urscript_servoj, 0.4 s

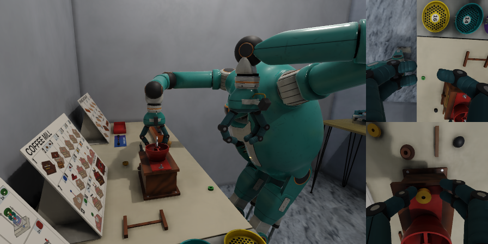R joints 102 42 -76 92 88 -85 -108, 501 -43 126, 0 1 -100, -100 -1 0, 36, tips 0 -25 144, 12 28 146, -12 29 147. L joints 93 112 -60 135 -69 86 48, 327 341 253, 0 0 -100, 100 1 0, 28, tips 0 23 129, 12 -22 130, -12 -22 130. Torso joints 428. Base. Camera 632 816 442, -28 -93 -24, -96 28 2
servoj([1.7803, 0.7295, -1.3261, 1.6127, 1.5414, -1.4867, -1.8859]) # right
rq_move(182) # right
set_thumb([0.000, -0.025, 0.144]) # right
set_index([0.012, 0.028, 0.146]) # right
set_middle([-0.012, 0.029, 0.147]) # right
servoj([1.6260, 1.9582, -1.0550, 2.3548, -1.2026, 1.5092, 0.8347]) # left
rq_move(198) # left
set_thumb([0.000, 0.023, 0.129]) # left
set_index([0.012, -0.022, 0.130]) # left
set_middle([-0.012, -0.022, 0.130]) # left
set_torso([0.428])
set_base([0.000, 0.000, 0.0000])

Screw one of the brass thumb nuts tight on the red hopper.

servoj([1.7930, 0.6941, -1.3238, 1.5689, 1.5423, -1.4931, -1.8937]) # right
rq_move(170) # right
set_thumb([0.000, -0.031, 0.145]) # right
set_thumb([0.000, 0.023, 0.130]) # left
set_index([0.012, -0.023, 0.130]) # left
